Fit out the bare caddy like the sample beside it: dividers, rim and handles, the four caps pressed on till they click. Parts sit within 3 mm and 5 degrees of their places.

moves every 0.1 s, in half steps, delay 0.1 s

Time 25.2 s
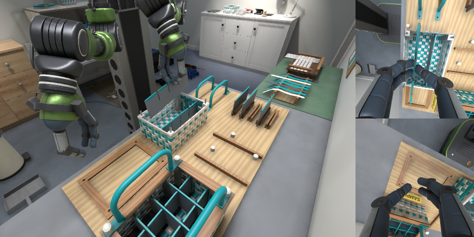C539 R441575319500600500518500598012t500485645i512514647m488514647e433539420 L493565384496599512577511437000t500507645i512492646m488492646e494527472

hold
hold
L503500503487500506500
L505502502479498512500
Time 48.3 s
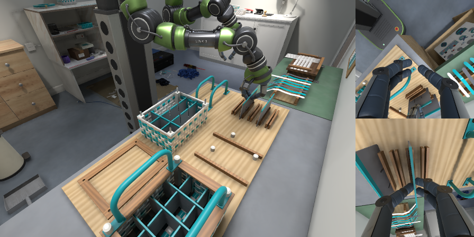C539 R572593400511596527423491563000t500491646i512508647m488508647e470531422 L560575463500600500600500503011t500515645i512486647m488486646e492539531

Rt500512493i500491495m500490495
R498496501t500516491i500488494m500488494
R498480501t500514493
R496458501
R489438499499506498500
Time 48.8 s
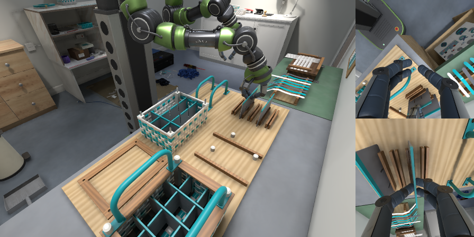C539 R572592400510596527423491563000t500493644i512507646m488507646e470531422 L560575463500600500600500503011t500515645i512486647m488486646e492539531

R478426497500512500500
R457422491502524499500
R441424488502536499500
R430434486502544499500
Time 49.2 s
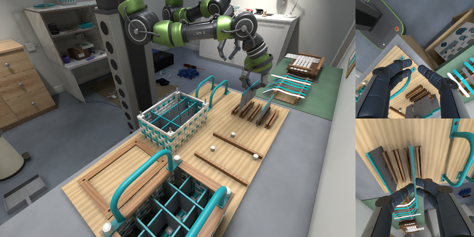C539 R567579399514596526429491570000t500493644i512507646m488507646e464533423 L560575463500600500600500503011t500515645i512486647m488486646e492539531

R427440485502546499500
R425448485502546499500
R425454485502546499500
R428458487502544499500
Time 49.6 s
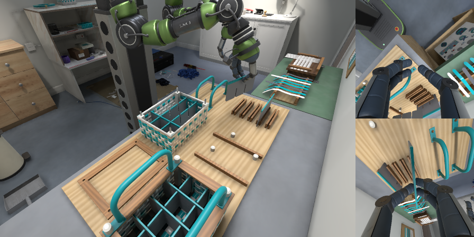C539 R555569396521595522451491587000t500493644i512507646m488507646e454537426 L559575463500600500600500503011t500515645i512486647m488486646e492539531

R428462487501544497500
R428464487501544497500
R425468485502546499500
R425468485502546499500
